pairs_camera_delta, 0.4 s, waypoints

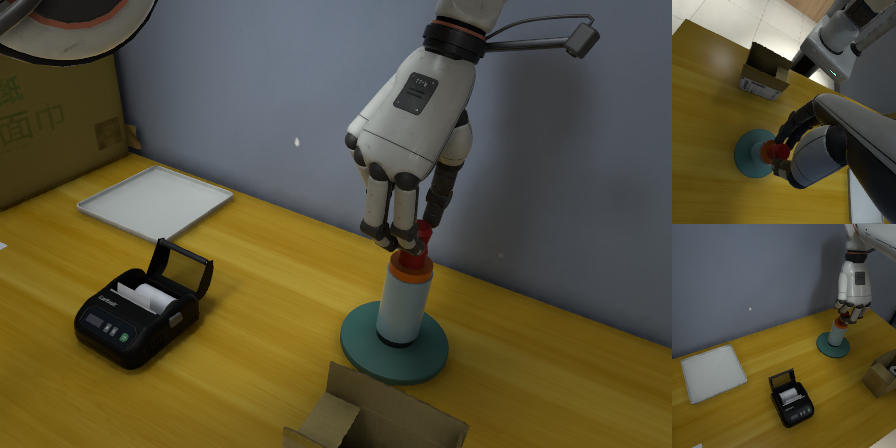R 101 2 602, 12 70 70, -70 56 -44, 24, tips 20 46 175, 33 90 177, 8 92 178, -14 61 79, -31 59 72. Camera 1262, 10 -84 -54

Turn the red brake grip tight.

position x=+1 y=+2 z=+1 rotation rx=-0.4 ry=+6.0 rz=+4.1 grip=+6 thumb thumb_x=+0 thumb_y=-4 thumb_z=+0 index index_x=+1 index_y=+3 index_z=+0 middle middle_x=+0 middle_y=+2 middle_z=+0 ring ring_x=+0 ring_y=+0 ring_z=-1 little little_x=+1 little_y=+0 little_z=+0
